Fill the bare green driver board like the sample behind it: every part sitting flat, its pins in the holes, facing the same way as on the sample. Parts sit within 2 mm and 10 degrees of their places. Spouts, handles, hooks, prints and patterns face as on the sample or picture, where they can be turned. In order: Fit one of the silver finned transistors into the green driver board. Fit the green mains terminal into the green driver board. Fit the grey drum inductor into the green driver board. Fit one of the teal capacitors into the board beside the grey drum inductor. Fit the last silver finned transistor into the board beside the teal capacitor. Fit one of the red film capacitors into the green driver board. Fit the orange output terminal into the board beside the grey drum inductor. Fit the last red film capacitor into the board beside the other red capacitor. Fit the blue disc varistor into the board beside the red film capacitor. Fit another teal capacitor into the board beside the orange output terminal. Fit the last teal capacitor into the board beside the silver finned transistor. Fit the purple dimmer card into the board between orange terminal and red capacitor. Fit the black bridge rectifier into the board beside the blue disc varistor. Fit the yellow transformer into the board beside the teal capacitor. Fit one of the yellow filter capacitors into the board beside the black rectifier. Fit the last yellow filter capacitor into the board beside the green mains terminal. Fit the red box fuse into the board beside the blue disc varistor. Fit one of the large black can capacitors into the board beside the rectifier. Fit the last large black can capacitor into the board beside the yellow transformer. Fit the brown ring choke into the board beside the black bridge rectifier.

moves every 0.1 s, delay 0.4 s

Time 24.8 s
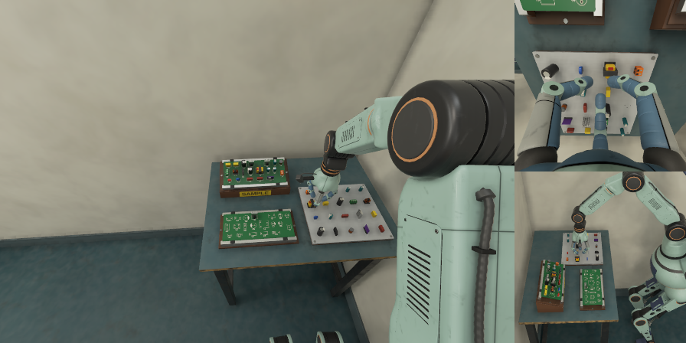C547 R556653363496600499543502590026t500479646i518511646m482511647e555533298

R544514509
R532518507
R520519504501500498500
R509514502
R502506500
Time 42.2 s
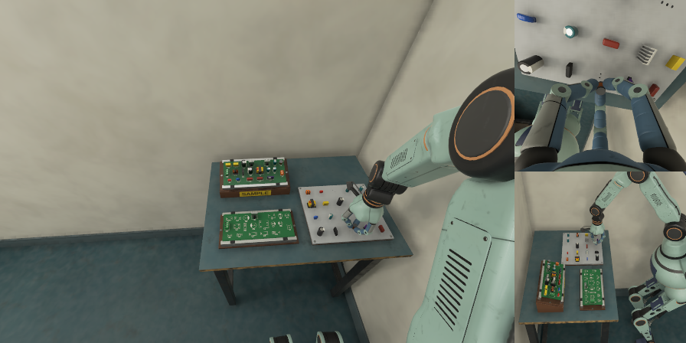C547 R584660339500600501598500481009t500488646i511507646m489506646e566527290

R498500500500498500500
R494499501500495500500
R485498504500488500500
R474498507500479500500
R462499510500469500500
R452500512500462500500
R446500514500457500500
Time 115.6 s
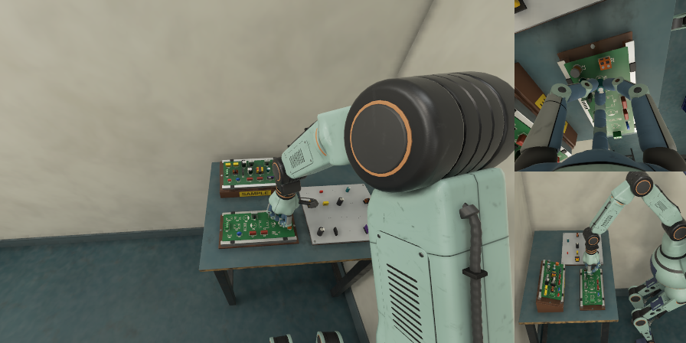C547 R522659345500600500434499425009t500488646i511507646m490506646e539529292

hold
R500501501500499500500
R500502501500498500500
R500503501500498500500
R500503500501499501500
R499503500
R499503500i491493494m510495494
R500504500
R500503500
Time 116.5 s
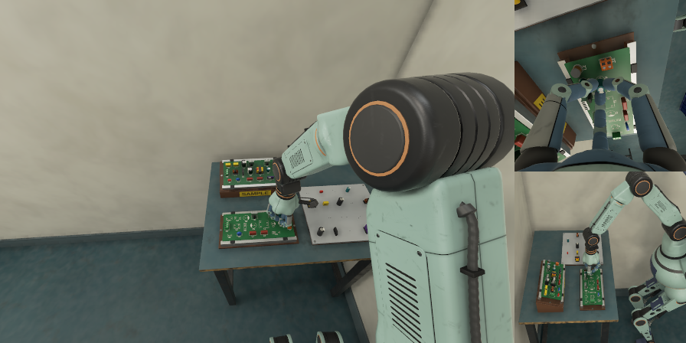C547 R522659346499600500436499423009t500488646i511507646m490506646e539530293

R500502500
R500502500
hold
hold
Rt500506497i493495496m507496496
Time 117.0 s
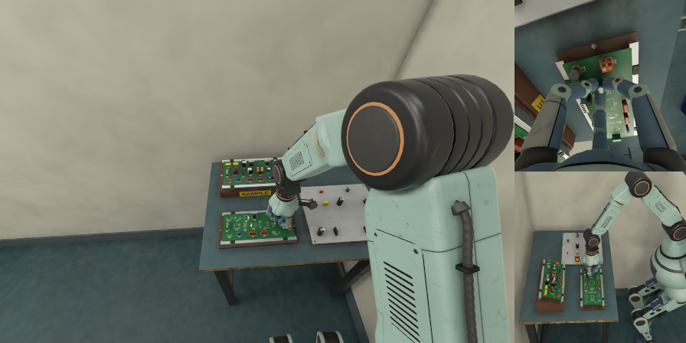C547 R521661346499600500436499423009t500488646i512506646m490506646e539530294

Rt500502499i497498499m502499499
Rt500499500i501500500m499501500
Rt500497500i503502500m497502500
Rt500496500i504502500m497502500
hold
Rt500497500i501501500m497501500
Ri501501500m498501500
Rt500498500
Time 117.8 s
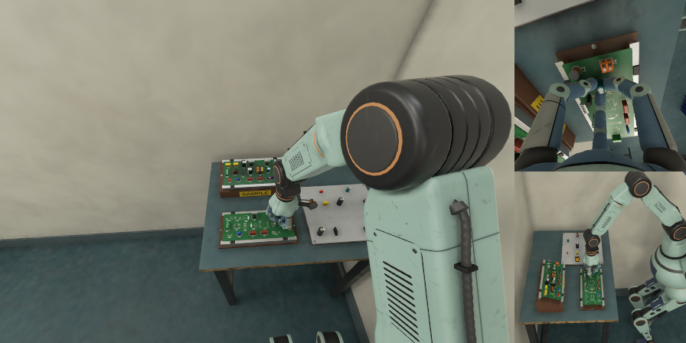C547 R521662346499600500436499423013t500486646i513507646m488507646e539531294

R500497500
R501494500m499501500
R502490501
R505486503
R513487508
R523492512
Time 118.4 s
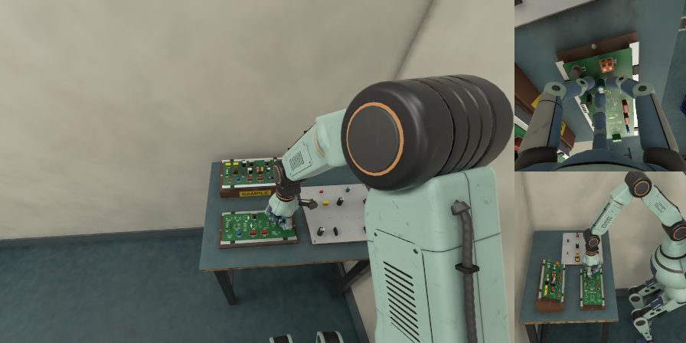C547 R522661346499600501436499423021t500482646i516509646m485509646e539530294

R534497518
R543499523
R549500526499500499500
R551500527
R551500528500501499500
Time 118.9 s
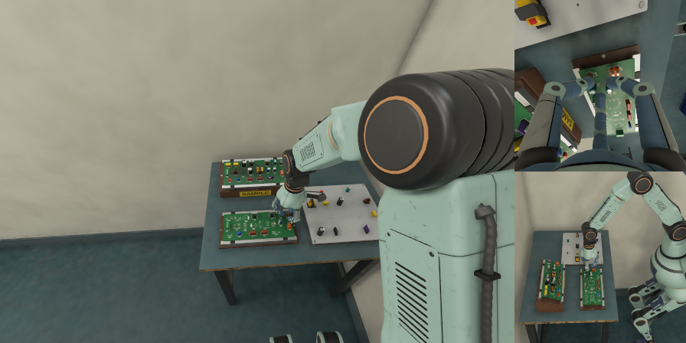C547 R529655350498600501436499423021t500481646i516509646m484510646e543528292

R551500528
R551501527
R551501527
R550500527501501499500
R550500527
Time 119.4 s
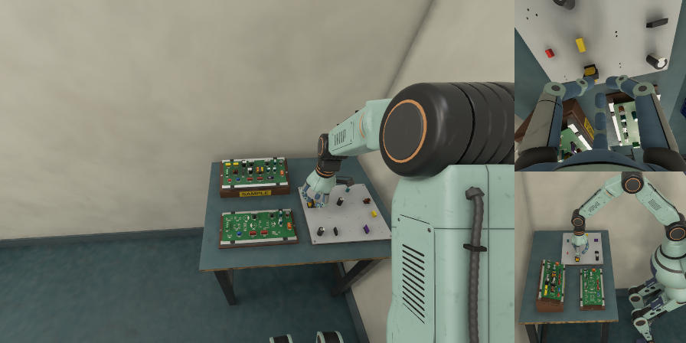C547 R556655364499600499436499423022t500481646i516509646m484510646e553534299

R545503524
R538507520
R527510515
R517513510
R508510504
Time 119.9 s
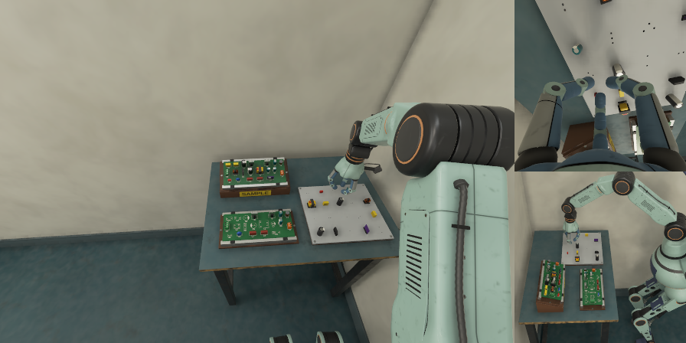C547 R584655379499600500435499424022t500481646i516509646m484510646e566544307

R502506501
hold
hold
hold
hold
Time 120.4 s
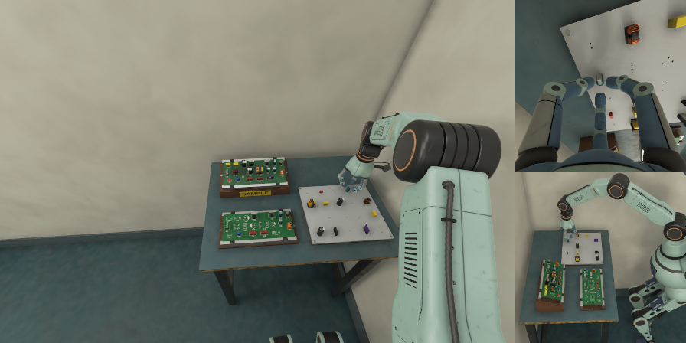C547 R595660385499600500435500424022t500481646i516509646m484510646e573555313

hold
R500502500500501500500
R500505500
R500507500
R500508500
R500507500
R500505500
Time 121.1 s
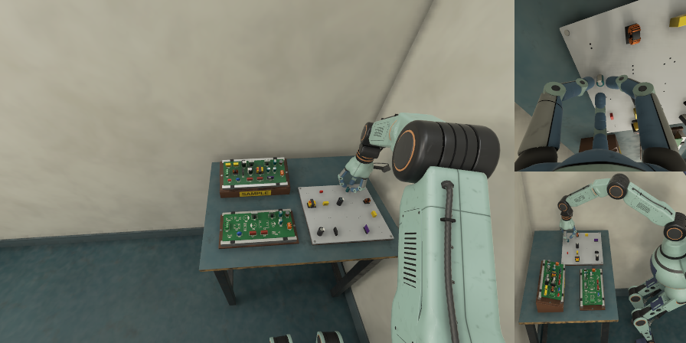C547 R595661385500600500434500425022t500481646i516509646m484510646e573555313

R500503500
hold
hold
hold
Rt500504500i497498500m503498500
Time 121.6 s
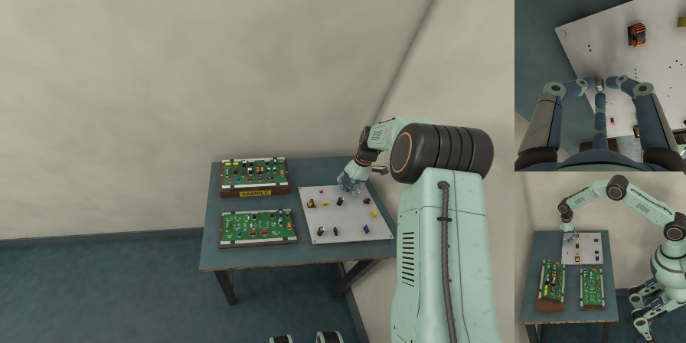C547 R595665385500600500434500425022t500481646i516509646m484510646e573557314

hold
Rt500504500m504498500
Rt500504500i496498500m504498500
Rt500504500m504498500
Rt500504500i496498500m504498500
Rt500501499i498499499m502498499
Rt500504497i494497496m506496496
Rt500507496i490494494m510494494
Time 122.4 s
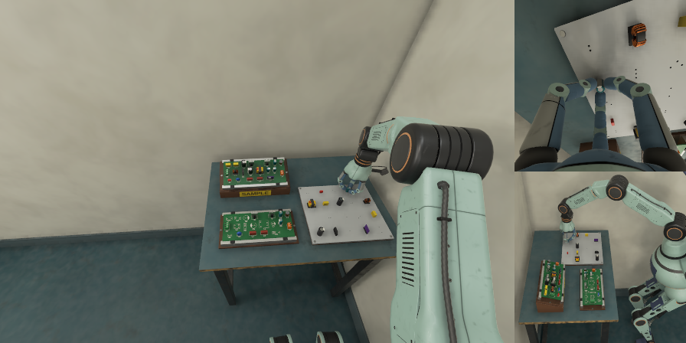C547 R595665385500600500434500425013t500486646i513507646m487508646e573557314

Rt500508496m510494494
hold
hold
R500499500
R500497500
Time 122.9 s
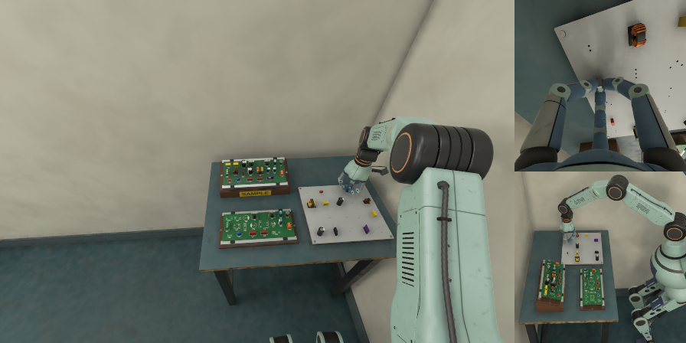C547 R595665385500600500434500425010t500487646i511506646m489506646e573557314

R499491500
R497482499
R491476496
R482473491
R471476485499500500500
R461483480
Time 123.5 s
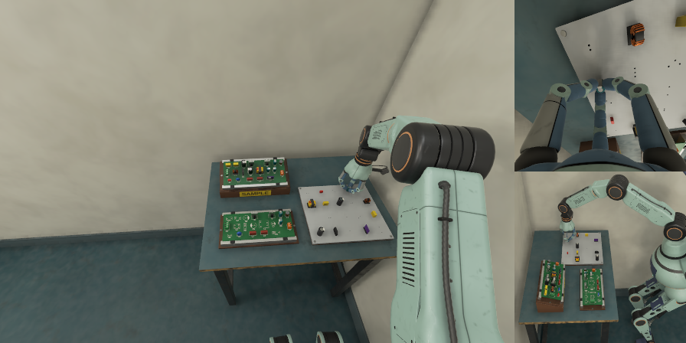C547 R595663385500600500434500425009t500488646i511506646m489506646e573556313

R453490477
R449496475
R449499474
R448500473
R448500474
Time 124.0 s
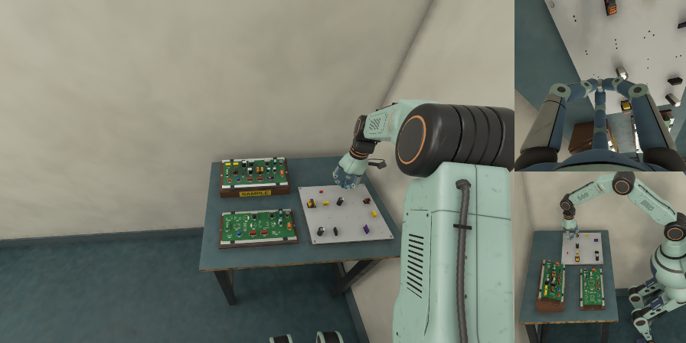C547 R583651379500600500434500425009t500488646i511506646m489506646e566543306

R449500474
R449500474
R449500474
R449500475
R451501476
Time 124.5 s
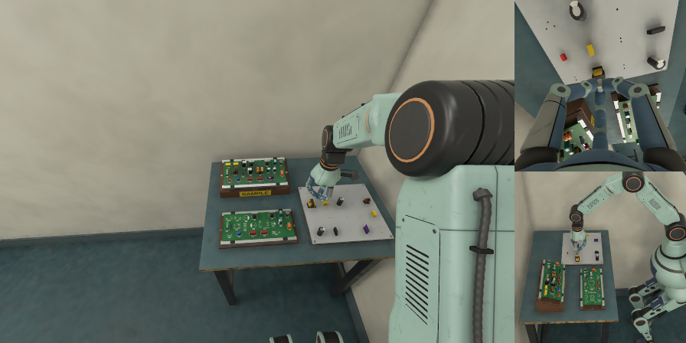C547 R557650366500600500434500425009t500488646i511506646m489506646e553532297

R458504479
R467510483
R479515489
R489518494
R495515498
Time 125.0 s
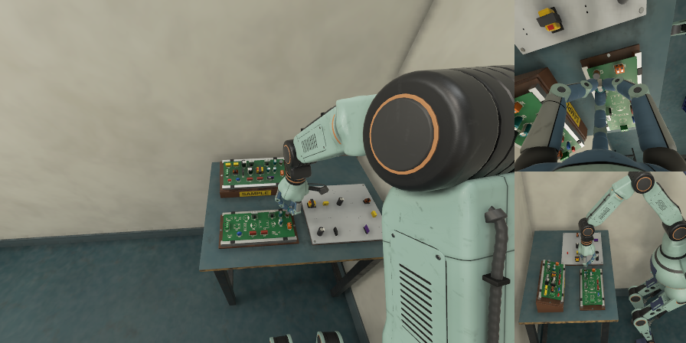C547 R526650351500600500434500425009t500488646i511506646m489506646e542527290

R499510500
R500504500
hold
hold
hold
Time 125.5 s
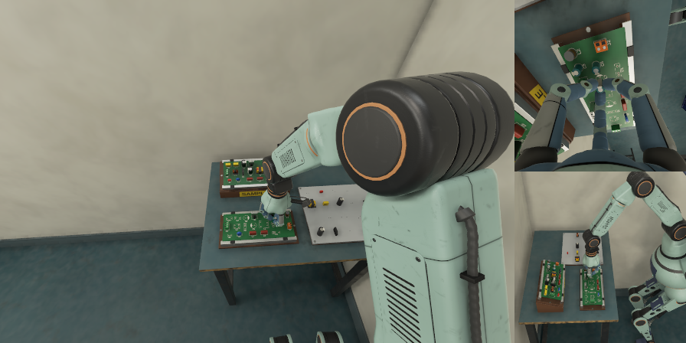C547 R515658345500600499434500425009t500488646i511506646m489506646e537530292

hold
Ri492494495
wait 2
R500501500500499501500
R500502501
R500503501
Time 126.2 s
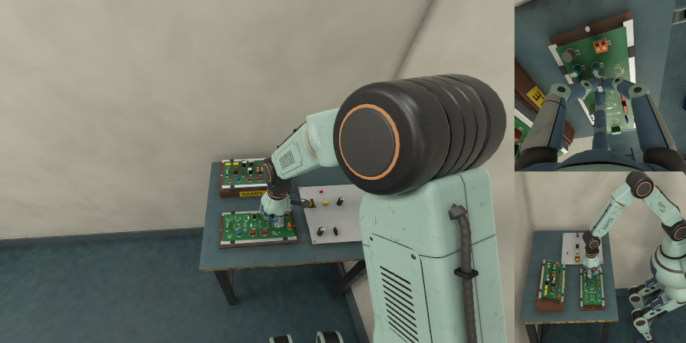C547 R515659345500600499434499425009t500488646i511506646m489506646e537530292

R500503500500500501500
R499504500
R499504500
R499503500
R500503500
